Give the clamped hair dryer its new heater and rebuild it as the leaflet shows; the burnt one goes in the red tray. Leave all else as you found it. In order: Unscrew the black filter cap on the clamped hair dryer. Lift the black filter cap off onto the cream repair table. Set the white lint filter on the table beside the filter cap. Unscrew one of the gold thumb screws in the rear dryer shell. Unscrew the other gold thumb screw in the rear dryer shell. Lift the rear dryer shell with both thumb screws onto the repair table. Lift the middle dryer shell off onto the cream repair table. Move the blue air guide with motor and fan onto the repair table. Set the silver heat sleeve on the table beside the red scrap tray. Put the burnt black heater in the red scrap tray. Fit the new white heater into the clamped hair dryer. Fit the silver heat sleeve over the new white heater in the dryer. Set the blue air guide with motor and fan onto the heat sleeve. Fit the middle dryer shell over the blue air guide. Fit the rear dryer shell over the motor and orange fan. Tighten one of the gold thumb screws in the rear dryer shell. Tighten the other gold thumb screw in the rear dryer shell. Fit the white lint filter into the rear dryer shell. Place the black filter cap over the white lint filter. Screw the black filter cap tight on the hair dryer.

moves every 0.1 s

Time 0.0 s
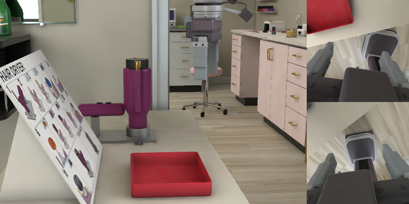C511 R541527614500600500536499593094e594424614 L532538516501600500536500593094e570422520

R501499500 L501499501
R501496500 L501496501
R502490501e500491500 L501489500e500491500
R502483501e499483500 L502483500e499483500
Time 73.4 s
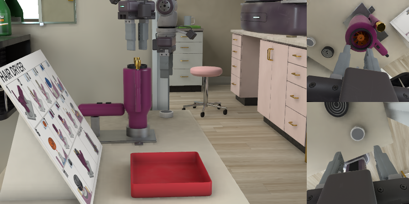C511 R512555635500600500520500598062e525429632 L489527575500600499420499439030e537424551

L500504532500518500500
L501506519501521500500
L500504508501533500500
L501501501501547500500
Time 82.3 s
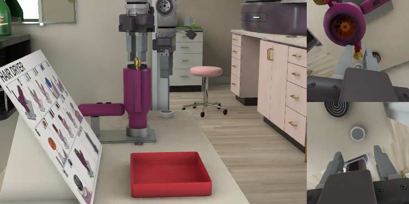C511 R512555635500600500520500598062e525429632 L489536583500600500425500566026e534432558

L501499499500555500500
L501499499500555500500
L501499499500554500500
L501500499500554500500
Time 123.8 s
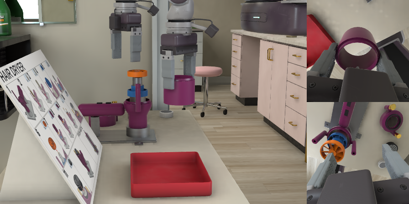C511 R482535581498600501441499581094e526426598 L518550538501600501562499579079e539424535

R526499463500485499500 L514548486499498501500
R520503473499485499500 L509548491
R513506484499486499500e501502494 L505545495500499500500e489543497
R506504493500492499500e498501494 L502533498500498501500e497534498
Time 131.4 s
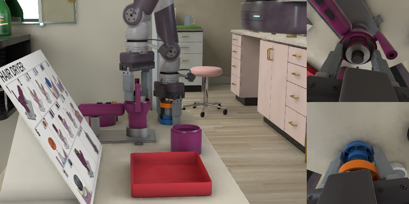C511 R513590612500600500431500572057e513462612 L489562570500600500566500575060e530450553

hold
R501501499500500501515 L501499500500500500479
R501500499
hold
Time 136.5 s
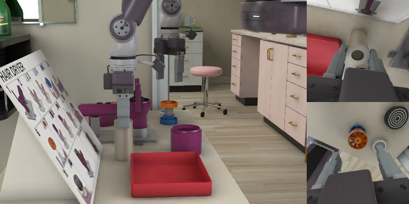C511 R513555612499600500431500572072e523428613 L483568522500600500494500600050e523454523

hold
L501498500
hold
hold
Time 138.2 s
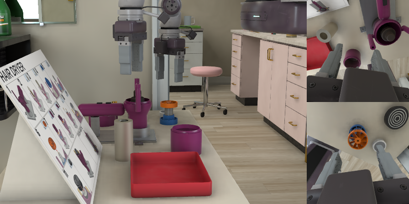C511 R513555612499600500431500572072e523428613 L487540551500600499541501591060e533432539

L508504549501516500500
L507507543501517500500
L507510535501516500500
L505513522500513500500
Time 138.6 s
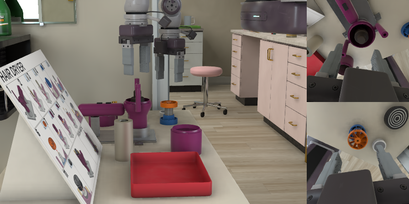C511 R513555612499600500431500572072e523428613 L489543567500600500559500581060e534435550

L502515510500509500500
L501516503501505500500
L501514500
L501509499
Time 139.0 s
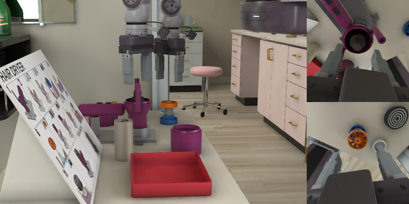C511 R513555612499600500431500572072e523428613 L489551570500600500566500575060e532441552

hold
hold
hold
L501508500500500500480
L501518500
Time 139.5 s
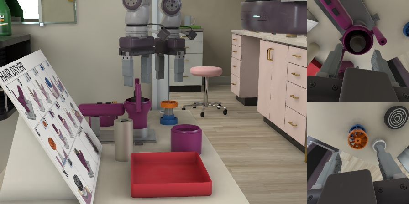C511 R513555612499600500431500572072e523428613 L489553570500600500566500575057e531443552

L501520499
L501517499
L501510500
L501502500
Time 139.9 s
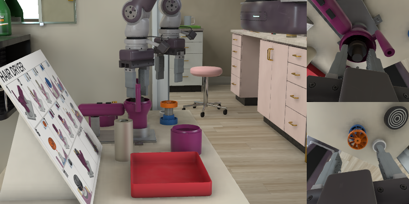C511 R513555612499600500431500572072e523428613 L489560570501600500566500575040e530448553

hold
hold
L501499499500500501460
hold
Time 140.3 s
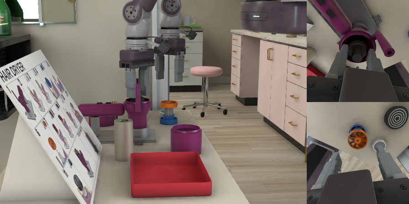C511 R513555612499600500431500572072e523428613 L489560570500600500566500575028e530448553

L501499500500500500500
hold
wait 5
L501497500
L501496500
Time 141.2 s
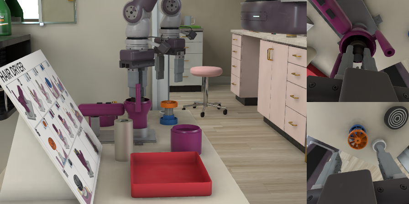C511 R513555612499600500431500572072e523428613 L489560570500600500566500575020e530448553

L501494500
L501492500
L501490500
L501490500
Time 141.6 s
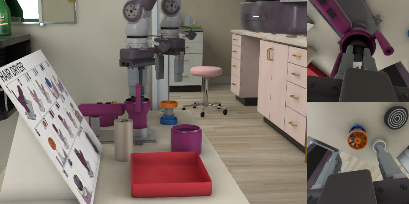C511 R513555612499600500431500572072e523428613 L489559570500600500566500575020e530447553

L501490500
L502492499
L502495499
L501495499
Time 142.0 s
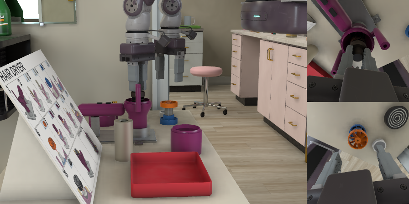C511 R513555612499600500431500572072e523428613 L490556570500600500566500575022e531445553

L500496499
hold
hold
hold
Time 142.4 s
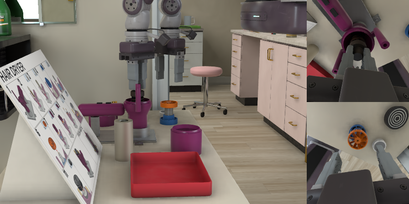C511 R513555612499600500431500572072e523428613 L489555570500600500566500575020e531444552

L502491500
L502481500
L501474499
L501470499
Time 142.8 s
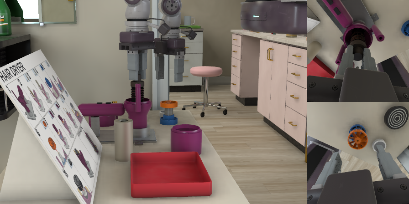C511 R513555612499600500431500572072e523428613 L489546570500600500566500575020e533439552

L501468499
L501468500
L502468500
L501467499
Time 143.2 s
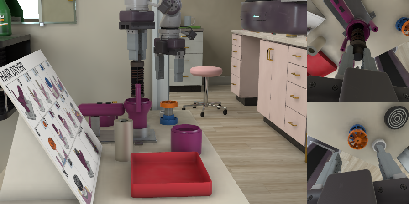C511 R513555612499600500431500572072e523428613 L489532570500600500566500575020e537429550

L501466498500496500500
L502465495500492500500
L504466487500489499500
R499499499500501500500 L506471478500487499500
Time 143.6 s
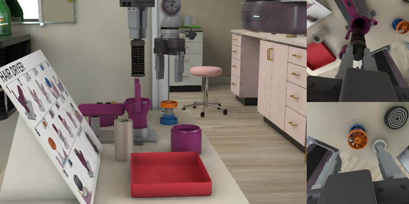C511 R513555612499600500431500572072e523428613 L490519568500600500558500582020e542420547

R490498498500504503500 L508482466500486500500
R479498496499507507500e504502500 L510493456500486500500e505491488
R466498493499509508500 L511503452499486499500
R455496492498509508500 L512510451499486500500
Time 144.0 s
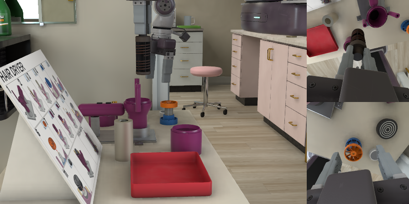C511 R501554610490600499440495580072e524429613 L494516548500600500537500593020e546414537

R448496491498509508500 L511515452500486500500
R446496490498509508500 L511518453500486500500
R446496490497508509500 L511521454499486500500
R445496491497508509500 L511523455499486500500
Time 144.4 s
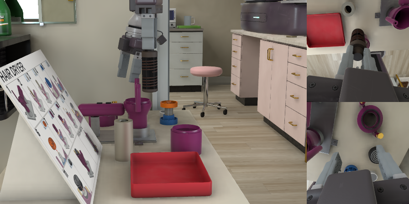C511 R480553606480598497450492586072e520433611 L498523530500600501519499598020e546415528

R445496491497509508500 L511524456499486500500
R445496491496509509500 L510525456499486500500
R446497491496508509500 L510526457499486500500
R446497491496508508500 L510527457499486500500
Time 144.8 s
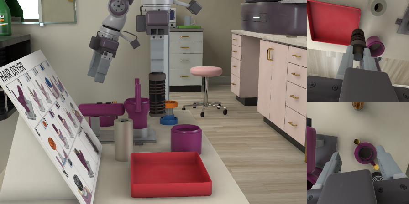C511 R452552602467594495464492593072e515442610 L503536509500600501495499600020e543420518

R446497491496508508500e492515498 L510528458499486500500e496524475
R446497491495509509500 L510529460499486500500
R448499491495508509500 L509528462499486501500
R453500492495508508500 L509527467499486501500
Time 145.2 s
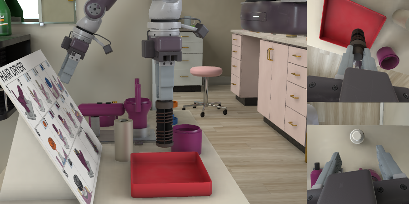C511 R431552598457590494476495597072e509455609 L507547493500600501476499597020e541430506

R465501495494508508500 L507521477499486500500
R477502497494507508500 L505514485499487500500
R489500499497504506500 L503507494
L502502499500498500500
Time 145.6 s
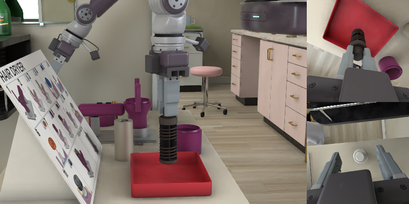C511 R419552596448585493486500599072e507465608 L509554486500600500461500592020e540435501

L501499500500499500500
R502500501
hold
hold
hold
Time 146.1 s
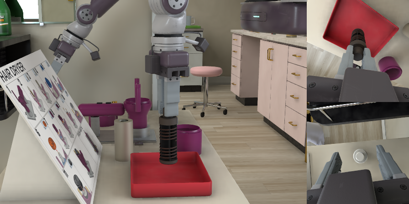C511 R419553596447585493486500599072e508465608 L509554486500600500460500592020e540435501

R501499502 L501499502
hold
hold
R502499501
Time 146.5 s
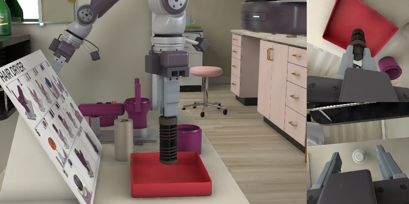C511 R419553596447585493486500599072e507465609 L508554486500600500460500592020e540435501

hold
hold
R502504500500500500468 L501506501
R502511500 L501514501
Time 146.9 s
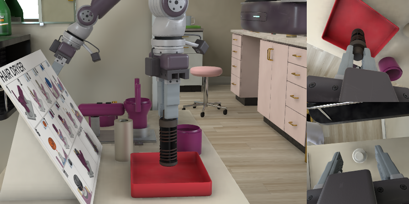C511 R420554596448585493486500599051e507466609 L509556486501600500460500592020e539436501

R502516501 L501517501
R501518501 L501517500
R501515501 L501514500
R502511500 L501509501
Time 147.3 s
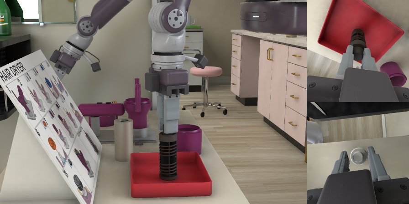C511 R420562596448585493486499599040e508473609 L508563486501600500460500592020e537443500

R502505500 L501504501
hold
hold
hold
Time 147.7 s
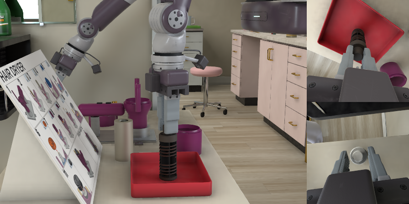C511 R420563596447585493486500599040e508475608 L508563486500600500460500592020e537443499

hold
hold
L502503501
R500499500
hold
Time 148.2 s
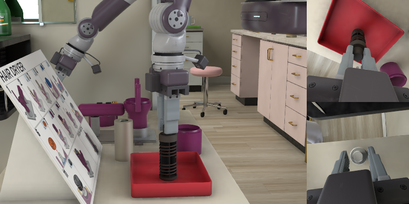C511 R420563596447585493486500599040e508476608 L508563486500600500460500592020e537443500

hold
R501499500
hold
R501499500499501500460 L501503501500500500520
L501502501
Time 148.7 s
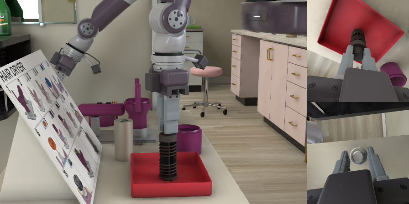C511 R420563596447585493486500599037e508476609 L508563486500600500460500592020e537443500

R501499500500500500500 L501501501
L501498500
hold
hold
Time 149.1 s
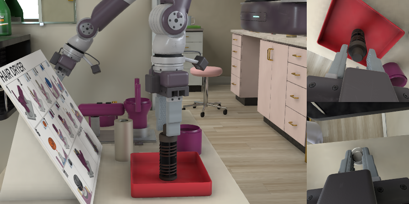C511 R420563596448585493486500599020e508475608 L509564486500600500460500592040e537443500

hold
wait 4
R502499501
hold
hold
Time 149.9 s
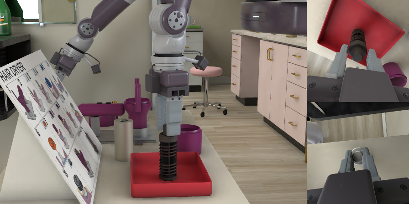C511 R420563596447585493486500599020e508475609 L509564486500600500460500592040e537443500

R502490501501499500500 L501490501500500500520
R503479500501498500500 L501481501
R507465498501497501500 L500480502500502500500
R513457497502496500500 L499483505500503500500
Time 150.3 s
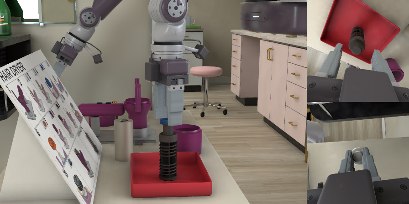C511 R421555596447584492483499599020e508465608 L508558486500600500461500592060e538438501

R522455493502496500500 L492488513500505500500
R529458489501496500500 L484494523500507500500
R536463487501495499500 L477499534500509500500
R540469486501495499500 L473501540500509500500
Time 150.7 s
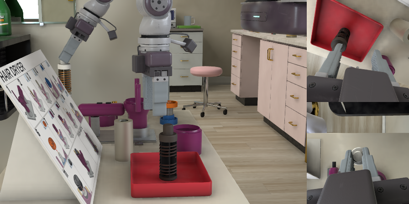C511 R435535591447584490476496597020e514440606 L500555498501600499472501596060e535437507

R544474484500495499500 L471503543501508501500
R547479482499495499500 L470504543501508501500
R549483480499495499500 L472506541500509501500
R550487480500495499500 L475507537500509501500
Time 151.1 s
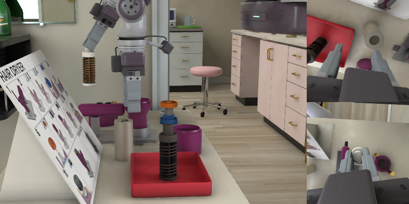C511 R455526583448584485469497595020e525423603 L487557516500600499485501599060e528443519

R551490479500495499500 L482508527501508501500
R551492479499495499500 L489508516501507501500
R550495479498494499500 L495504507501505500500
R549498480498494498500
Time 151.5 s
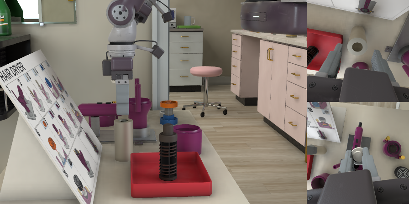C511 R477523575450584480461499592020e536414600 L482560522501600500494500600060e525448524

R541502483499494498500 L501499500500500501500
R530505487499495499500
R517511493499496500500
R507517498
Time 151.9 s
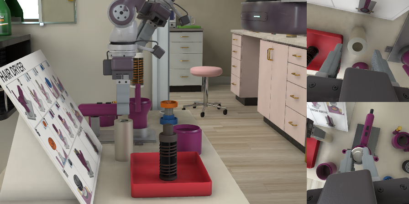C511 R488527571453585476455500589020e539413596 L482560522500600500494500600060e525447524

R502518499
R502517500
R502509500
hold
